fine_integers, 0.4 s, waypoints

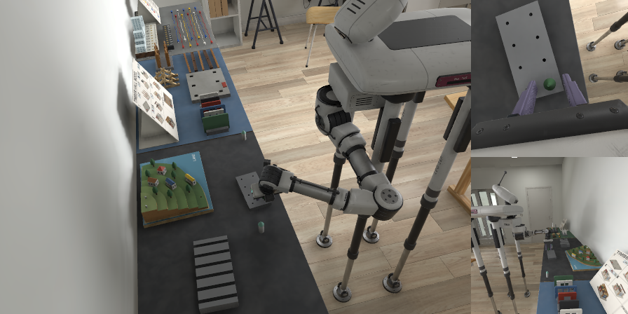R 521 132 44, 5 -43 -90, -99 -13 1, 46. Base. Camera 637 1021 1084, -2 -74 -68, -99 10 -8
52109,13159,4437,21014,-18501,4776,4628,0,0,0

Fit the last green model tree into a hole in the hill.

52105,13160,4442,21021,-18508,4770,0,-15,3,0
